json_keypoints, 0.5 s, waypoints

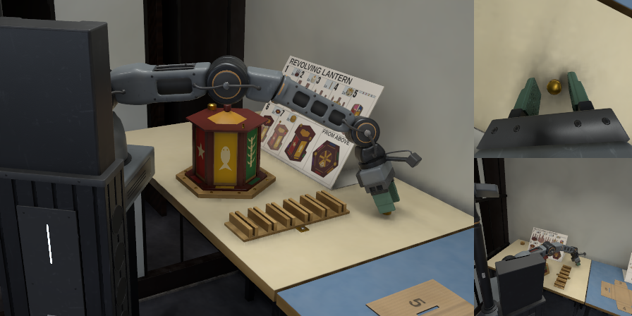R 120 -705 831, -11 -43 -90, -96 27 -1, 46. Base. Camera -1200 -533 1449, 92 14 -37, 16 -99 2
{"arm": {"points": [133.7, -653.9, 939.0, 151.9, -713.8, 831.4, 88.7, -696.2, 831.0]}, "base": [0.0, 0.0, 0.000]}

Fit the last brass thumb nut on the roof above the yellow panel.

{"arm": {"points": [133.4, -654.2, 929.7, 151.7, -714.2, 822.3, 88.4, -696.6, 821.8]}, "base": [-0.1, 0.0, 0.000]}
